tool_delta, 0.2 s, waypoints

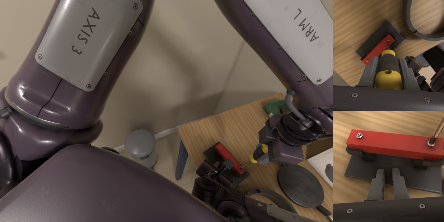R 208 623 187, 49 68 55, 74 0 -67, 13. L 271 427 165, 0 100 1, -28 1 -96, 32. Base. Camera 1507, 0 80 59, 100 0 0

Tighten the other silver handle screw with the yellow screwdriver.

R495501505500498500500 L499501504500501553468 B500500500
